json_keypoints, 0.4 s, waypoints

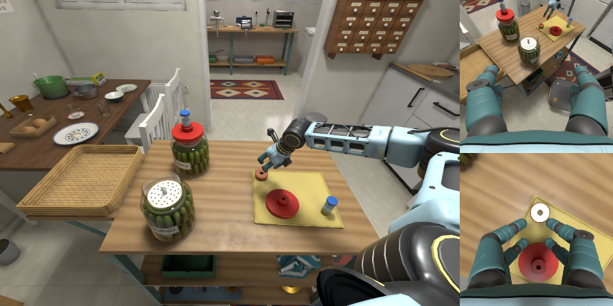R 498 -433 134, 40 -4 -92, -9 -100 0, 28, tips 19 -22 131, 19 22 131, -19 22 131, -19 -22 131. L 405 285 427, 19 -77 -60, -96 -26 3, 112, tips 19 66 131, 19 -66 131, -19 -66 131, -19 66 131. Base. Head -31 41. Camera 126 -24 652, 64 -40 -66, -52 -86 1
{"right": {"points": [450.2, -429.0, 243.8, 500.3, -409.5, 133.9, 496.1, -457.0, 133.9], "thumb": [18.6, -21.7, 130.9], "index": [18.6, 22.3, 131.3], "middle": [-18.6, 22.1, 131.0], "ring": [-18.6, -22.0, 131.0]}, "left": {"points": [381.5, 377.9, 499.2, 341.2, 267.8, 428.5, 468.3, 302.3, 425.0], "thumb": [18.6, 66.1, 131.0], "index": [18.6, -66.1, 131.0], "middle": [-18.6, -66.1, 131.0], "ring": [-18.6, 66.1, 131.0]}, "base": [0.0, 0.0, 0.000], "head": [-0.543, 0.722]}

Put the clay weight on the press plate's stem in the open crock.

{"right": {"points": [448.9, -438.5, 240.1, 499.5, -420.2, 130.1, 494.2, -468.0, 130.2], "index": [18.6, 22.9, 131.6], "middle": [-18.6, 22.2, 131.0], "ring": [-18.6, -21.8, 131.3]}, "left": {"points": [381.4, 378.1, 499.1, 341.2, 268.1, 428.3, 468.3, 302.6, 425.0]}, "base": [0.0, -0.1, 0.000]}
